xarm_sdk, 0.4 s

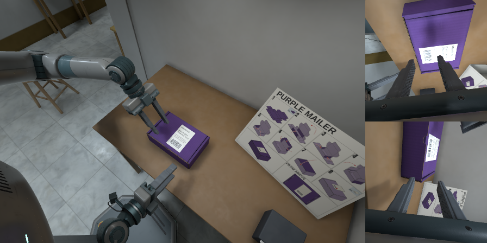R 382 -35 914, 93 14 -35, 34 5 94, 50. L 470 123 960, 8 -49 -87, 99 15 1, 50. Base. Camera 293 -213 1568, 35 40 -84, 72 -69 -3
right.set_servo_cartesian([382.3, -35.4, 914.2, 110.3, -0.3, 98.4])
right.set_gripper_position(333)
left.set_servo_cartesian([470.5, 122.7, 959.6, 179.4, 30.0, 98.1])
left.set_gripper_position(335)
base.move(0.0, 0.0, 0.0)

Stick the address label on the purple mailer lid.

right.set_servo_cartesian([382.7, -48.6, 923.0, 110.1, -0.1, 98.2])
left.set_servo_cartesian([461.3, 219.0, 974.8, 179.7, 30.1, 98.1])
base.move(0.1, 0.0, 0.0)
